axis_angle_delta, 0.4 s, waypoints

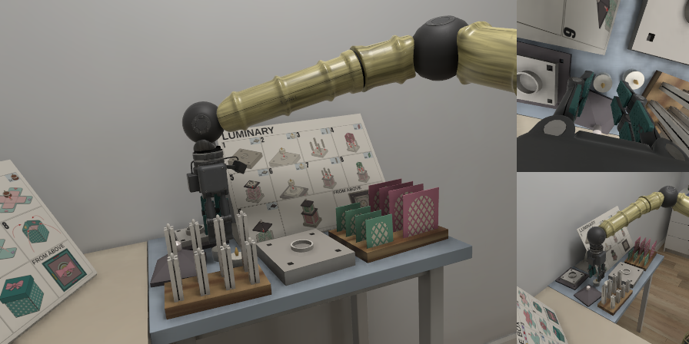R 757 210 68, 0 0 -100, -100 7 0, 43. Camera 30 365 335, 92 -33 -20, -36 -93 -10

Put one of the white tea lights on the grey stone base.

position: 0.0 0.0 -3.9
